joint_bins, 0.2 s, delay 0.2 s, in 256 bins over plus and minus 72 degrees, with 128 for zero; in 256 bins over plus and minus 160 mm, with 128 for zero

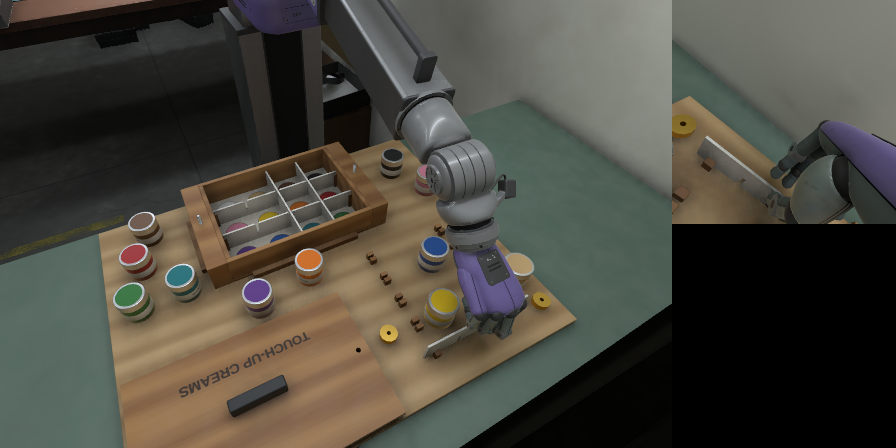R joints 7 80 290 6 -43 -10, 915 -80 864, 0 0 -100, 100 -1 0, 12, tips 15 34 122, 24 61 122, 6 61 122, -9 31 79, -18 32 70. Torso joints 700. Base. Camera 1060 -397 1384, -59 30 -75, 45 89 0

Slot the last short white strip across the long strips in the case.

128 128 128 128 128 128 10 128 129 128 127 127 128 128 127 128 128 128 128 128 128 128 128 128 128 128
